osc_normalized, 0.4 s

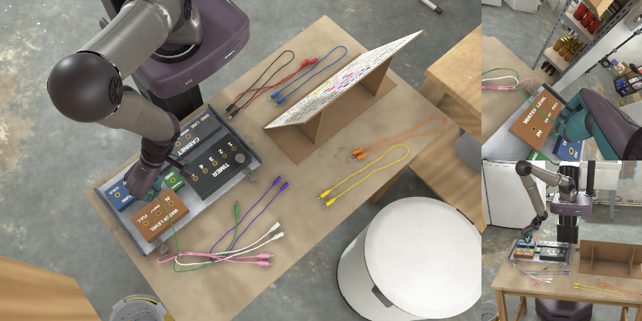R 230 -254 96, 0 0 -100, 11 -99 0, 0, tips 16 36 124, 17 48 124, 6 45 63, -10 43 56, -22 42 51. Base. Camera 677 -249 1149, -33 21 -92, 63 77 -5

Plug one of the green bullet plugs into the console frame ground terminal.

[0.000, 0.000, 0.000, 0.000, 0.000, 0.000, 0.99, 0.000, 0.000, 0.000, 0.000, 0.000, 0.000, 0.000, 0.000, 0.000, 0.000, 0.000, 0.000, 0.000, 0.000, 0.000, 0.000, 0.000, 0.000]
